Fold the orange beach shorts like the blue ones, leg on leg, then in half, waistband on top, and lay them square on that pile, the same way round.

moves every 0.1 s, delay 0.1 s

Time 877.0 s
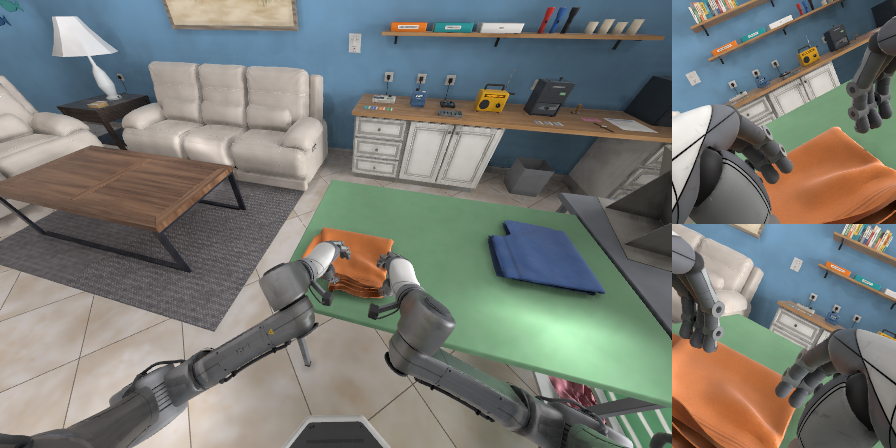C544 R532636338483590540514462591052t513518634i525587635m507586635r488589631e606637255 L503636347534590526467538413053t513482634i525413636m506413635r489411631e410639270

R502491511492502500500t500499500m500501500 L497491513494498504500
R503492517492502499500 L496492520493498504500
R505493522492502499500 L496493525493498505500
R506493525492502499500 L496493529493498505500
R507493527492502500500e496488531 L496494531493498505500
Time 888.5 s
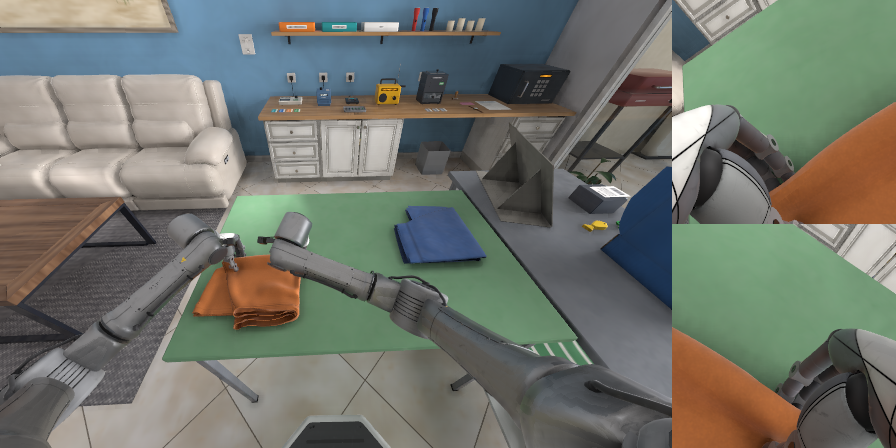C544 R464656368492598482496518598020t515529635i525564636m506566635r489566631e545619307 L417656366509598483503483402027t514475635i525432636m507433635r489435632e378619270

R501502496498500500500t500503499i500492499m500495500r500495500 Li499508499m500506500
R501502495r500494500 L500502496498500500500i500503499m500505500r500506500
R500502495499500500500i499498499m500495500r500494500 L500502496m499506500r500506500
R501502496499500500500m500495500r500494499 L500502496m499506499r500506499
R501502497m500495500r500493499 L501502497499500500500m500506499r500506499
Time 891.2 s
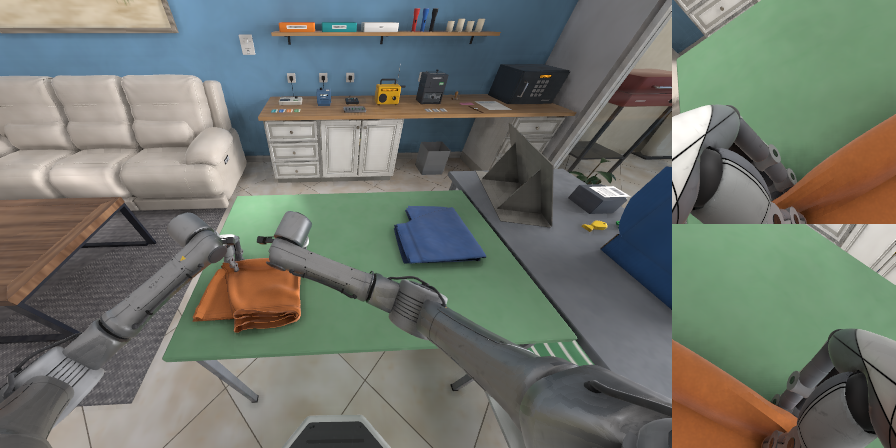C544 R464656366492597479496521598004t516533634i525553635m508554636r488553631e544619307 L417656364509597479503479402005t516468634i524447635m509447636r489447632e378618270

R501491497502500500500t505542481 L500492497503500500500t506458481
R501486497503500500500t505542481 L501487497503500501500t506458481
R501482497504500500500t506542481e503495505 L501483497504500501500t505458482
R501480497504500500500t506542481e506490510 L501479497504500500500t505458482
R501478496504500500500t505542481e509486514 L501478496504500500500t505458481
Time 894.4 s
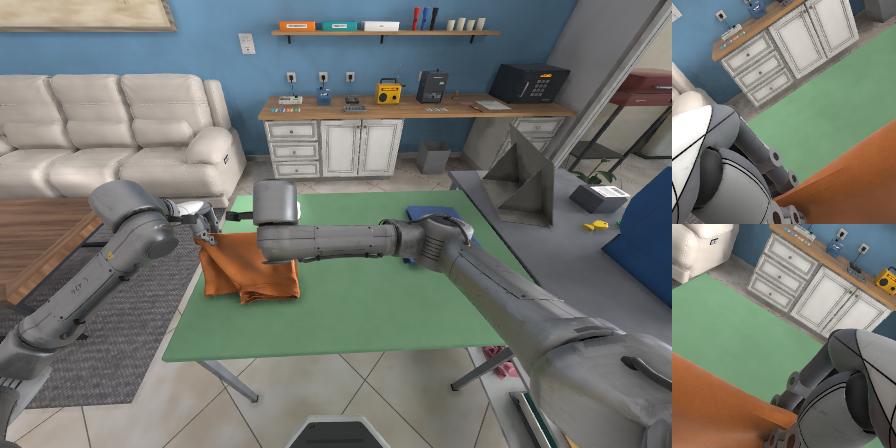C544 R464611356491599504499495600004t516535635i525554636m508555637r489551630e555588327 L417612355509599505501505400004t516466635i526447635m509446636r489447632e367607265

R500480492503501500500t506542480 L500480496502502500500t506458481
R500484491503502500500t506542481i493478489e496489504 L500484497503502500500t506458481
R499487491502503500500t506542481e495486505 L500487498502503500500t506458481
R499490491501505500500t506542480e492487504 L500490498501506500500t506458481
R498493490501508500500t506542480e489487503 L500493499501508500500t506458480
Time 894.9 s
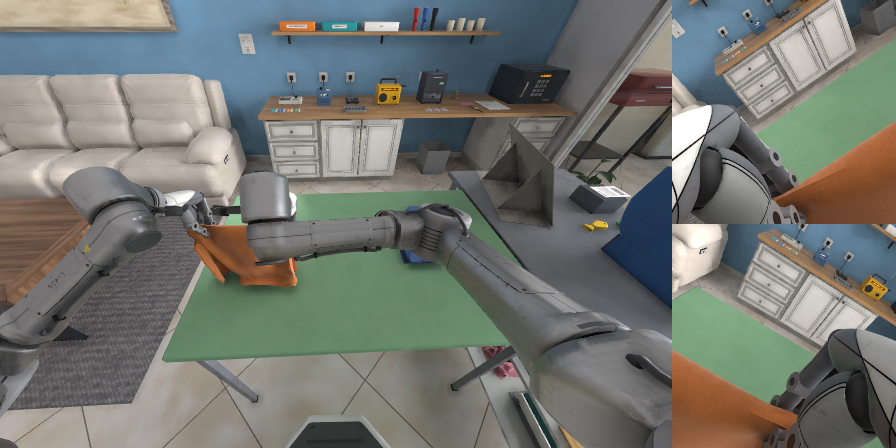C544 R463603353491599509503491600004t516535635i526553636m508555637r489551630e552583329 L416603354509599508496509400004t516466635i526447635m509446637r489447632e364603266

R497493490501509499500t506542480i493477488e486485503 L499493499501509500500t506458481
R496493489500509499500t506542480e487477505 L499493499501509500500t506458481
R496494488500509500500t506542480e490464508 L499494499501509500500t506458481
R497494488501509500500t506542480e490456508 L499494500501509500500t506458481
R497494488501509499500t506542480e487458505 L500495500501509500500t506458481
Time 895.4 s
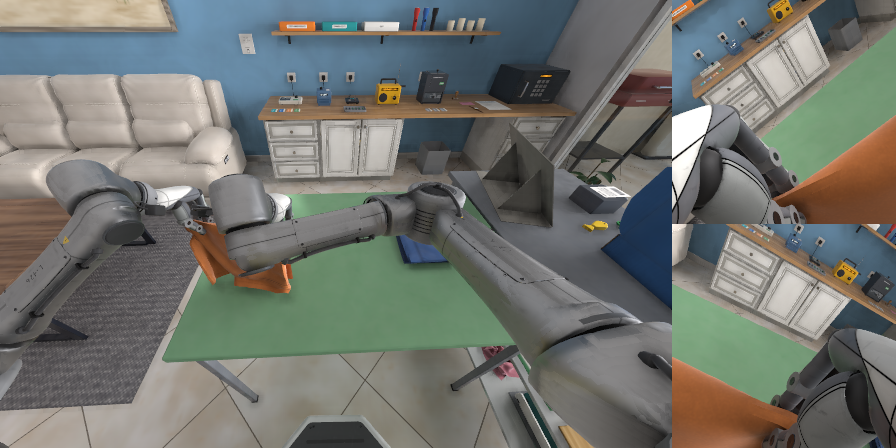C544 R461601348493599512519490598004t516535635i525553635m508555637r489550630e546572332 L416601354510599508480510403004t516466635i526447635m509446637r489447632e362600264

R496494488500509499500t506542480e484462502 L500494500501509499500t506458481
R495494488500509500500t506542480e483465500 L499495499501509499500t506458481
R494494488500509500500t506542480e482469498 L498495500501509500500t506458481
R494495487500509500500t506542480e481473497 L499495501501509500500t506458481
R494496486500509500500t506542480e480475495 L500495501501509499500t506458481
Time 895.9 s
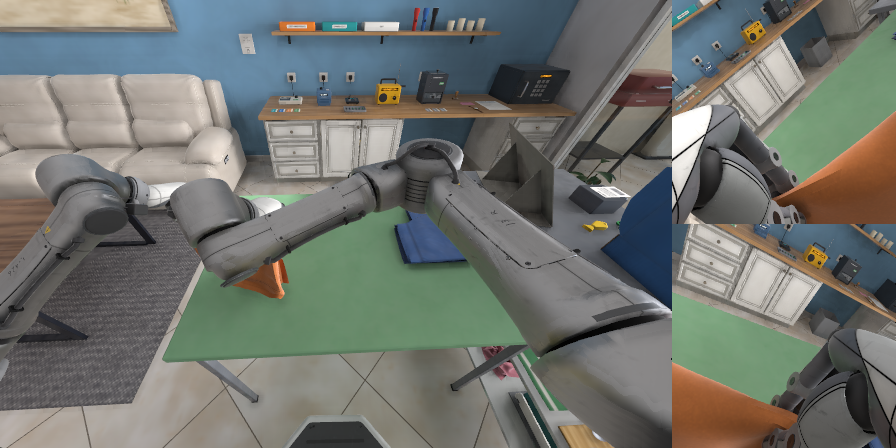C544 R459599342496599514535488593004t516535635i525553635m508555637r489550630e539552333 L415599355512599508464512407004t516466635i526447635m509446636r489447632e360598263

R494497487501508500500t506542480e480479494 L500496501501508500500t506458481
R494496487501508499500t506542480e480480493 L499497501501508500500t506458481
R494496488500507499500t506542480e481483493 L499497502500507500500t506458481
R494497488500507500500t506542480e483485493 L499497502500507500500t506458481
R495498488500507500500t506542480e484487493 L500497502501507500500t506458481
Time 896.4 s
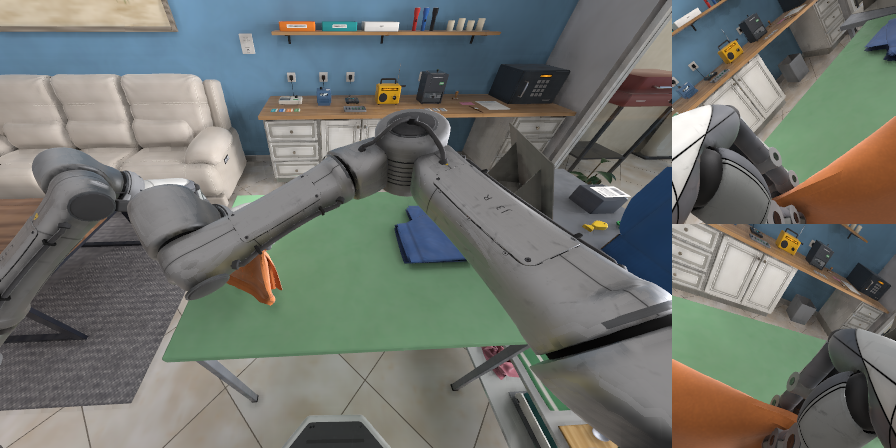C544 R455598336499599515548487587003t516535635i525553635m508555637r489550630e528541330 L414598356514599507452513414004t516466635i526447635m509446636r489447632e360596264

R496498489501506500500t506542480e483488492 L500498501501506500500t506458481
R495498489501505500500t506542480e486490493 L500498501500505500500t506458481
R495498490500505500500t506542480e486493493 L500498502500505500500t506458481
R496498491500505500500t506542480e487492493 L500498502501505500500t506458481
R498499493500504500500t506542480e490492494 Lt506458481
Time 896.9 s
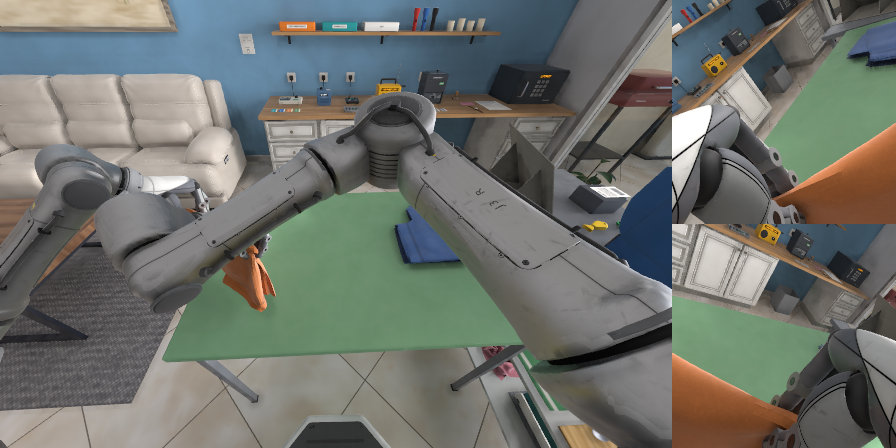C544 R452597331500599517557486581003t516535635i525553635m508555637r489550630e521535326 L413598358515599506443514419004t516466635i526447635m509446636r489447632e360595266

Rt506542480e495496497 L500499499500501500500t506458481
Rt506542480 L501498499500501500500t506458481
Rt506542480 Lt506458481
Rt506542480 Lt506458481
Rt506542480 Lt506458481 B501500498
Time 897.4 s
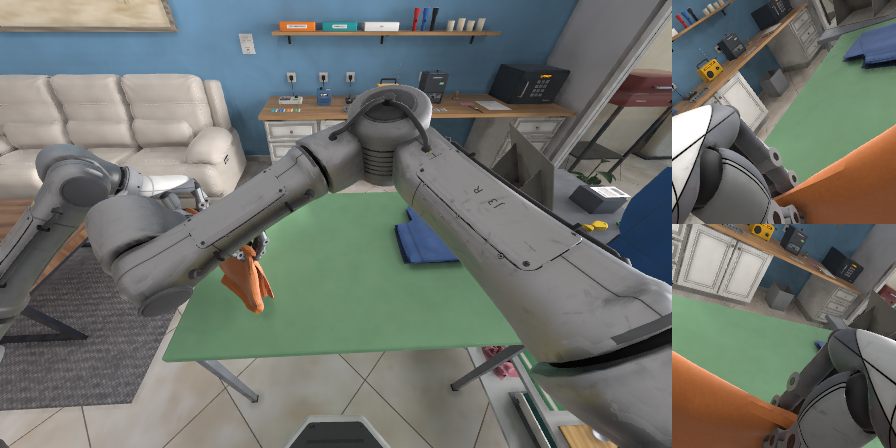C544 R451597330501599517559486580003t516535635i525553635m508555637r489550630e518532324 L413598358515599506441514421004t516466635i526447635m509446636r489447632e360595266

Rt506542480 Lt506458481 B503501492
Rt506542480 L501499499t506458481 B507503482
Rt506542480 Lt506458481 B511505471
Rt506542480 Lt506458481 B516506460
R501499500t506542480 Lt506458481 B520507450
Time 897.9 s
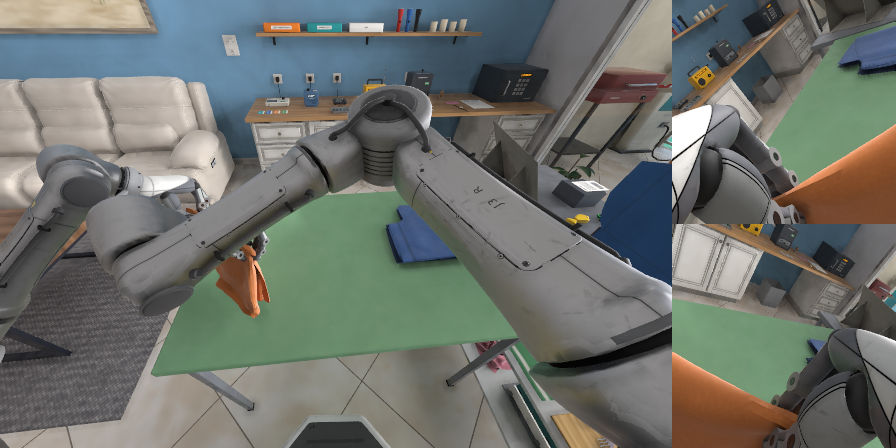C544 R451597330501599517559486580003t516535635i525553635m508555637r489550630e517533325 L413598358515599506441514421004t516466635i526447635m509446636r489447632e360595264

Rt506542480 Lt506458481 B523508442
Rt506542480 Lt506458481 B525509435
Rt506542480 Lt506458481 B528510428
Rt506542480 Lt506458481 B530510424
Rt506542480 Lt506458481 B531511420
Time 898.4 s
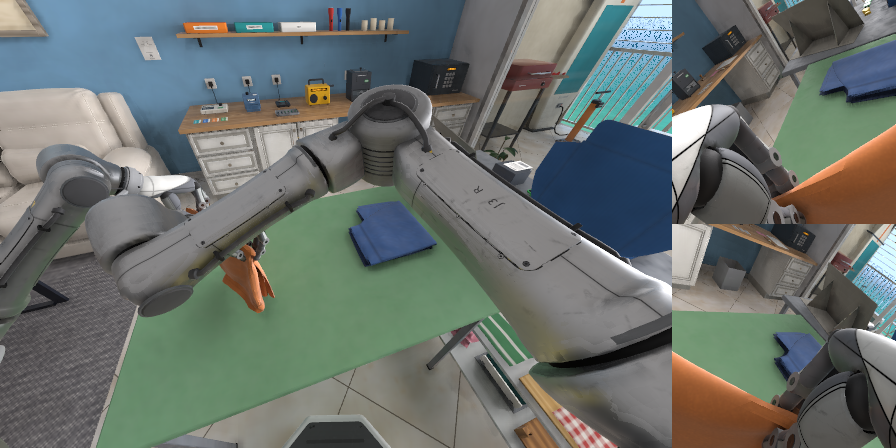C544 R451597330501599517559486580003t516535635i525553635m508555637r489550630e516532324 L413598358515599506441514421004t516466635i526447635m509446636r489447632e359595261

Rt506542480 Lt506458481 B532511419
Rt506542480 Lt506458481 B532511420
Rt506542480 Lt506458481 B531510422
Rt506542480 Lt506458481 B530510424
Rt506542480 Lt506458481 B528510429
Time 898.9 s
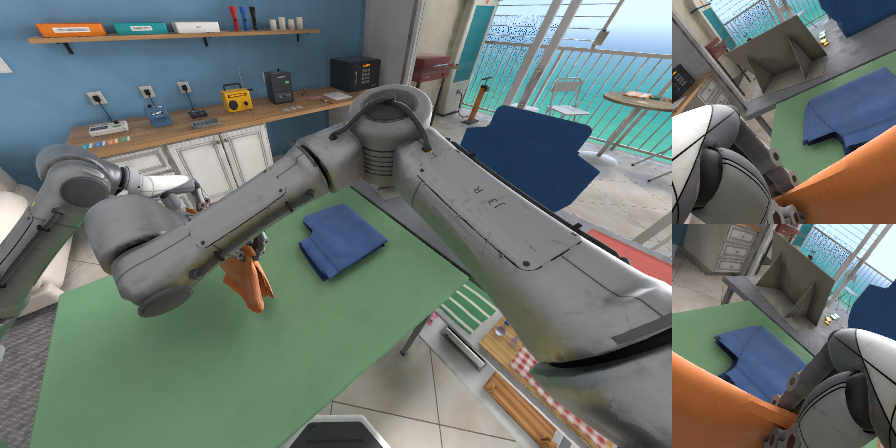C544 R452597330501599516559486580003t516535635i525553635m508555637r489550630e516532323 L413598358515599506441514421004t516466635i526447635m509446636r489447632e359595260

Rt506542480 Lt506458480 B525509436
Rt506542480 Lt506458480 B522508444
Rt506542480 Lt506458481 B518507452
Rt506542480 Lt506458481 B514505462
Rt506542480 Lt506458481 B511504472
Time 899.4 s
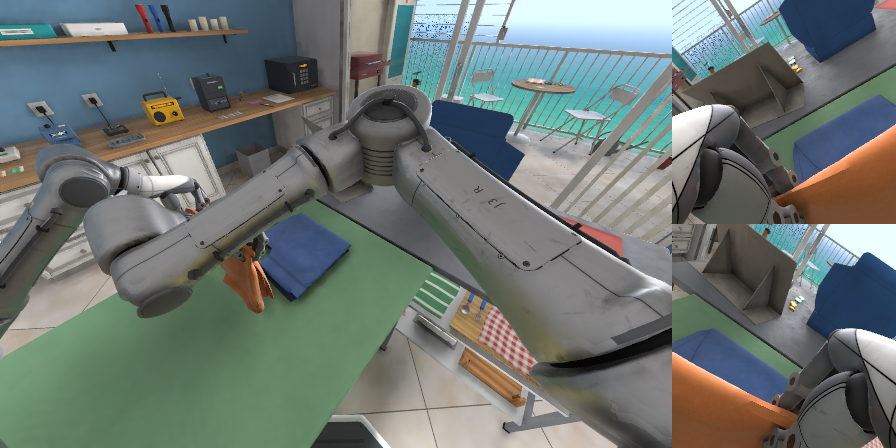C544 R451597329501599516559486580003t516535635i525553635m508555637r489550630e517532323 L413598357515599506441514421004t516466635i526447635m509446636r489447632e359595262

Rt506542480 Lt506458480 B507503483
Rt506542480 Lt506458480
Rt506542480 Lt506458481
Rt506542480 Lt506458481
Rt506542480 Lt506458481
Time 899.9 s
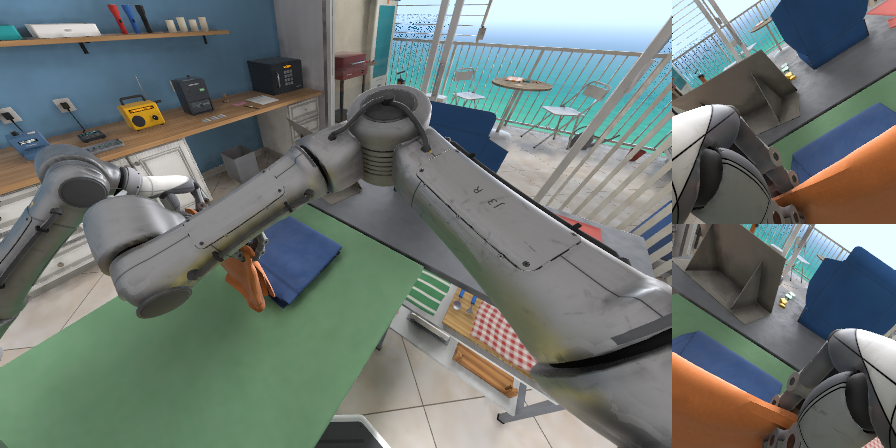C544 R451597329501599517559486580003t516535635i525553635m508555637r489550630e518532324 L413598358515599506441514421004t516466635i526447635m509446636r489447632e360595266

Rt506542480 Lt506458480
Rt506542480 Lt506458480
Rt506542480 Lt506458481
Rt506542480 Lt506458481
Rt506542480 Lt506458481
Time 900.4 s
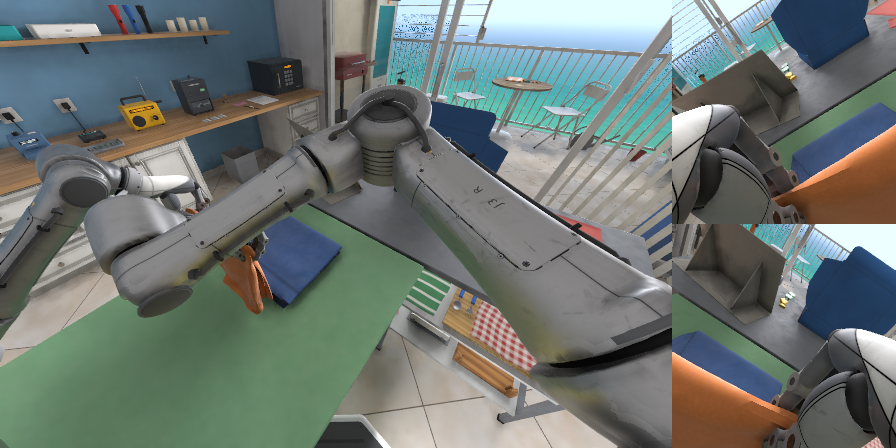C544 R451597330501599516559486580003t516535635i525553635m508555637r489550630e518532324 L413598358515599506441514421004t516466635i526447635m509446636r489447632e360595266

Rt506542480 Lt506458480
Rt506542480 Lt506458480
R502500499t506542480 L502499499t506458481
R503502499t506542480e499498499 L503502499t506458481
R504504500t506542480e498494498 L504504500t506458481
